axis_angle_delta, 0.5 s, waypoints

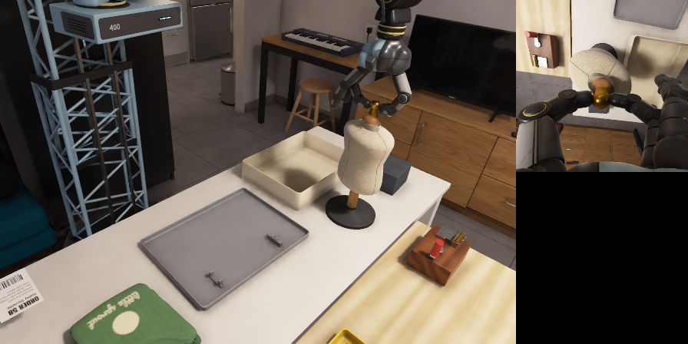R 934 139 342, 1 0 -100, -99 13 -1, 23, tips 0 -26 158, 30 94 176, 0 21 159, -30 95 176. Camera 1141 -762 717, -43 71 -55, 84 54 4

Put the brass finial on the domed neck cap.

position: 0.1 -0.1 0.2; rotation: -0.01 -0.01 1.00 48.6; gripper: 3.2; thumb: 0.0 -0.5 0.0; index: 0.0 0.2 -0.1; middle: 0.0 0.5 0.0; ring: 0.0 0.2 -0.1
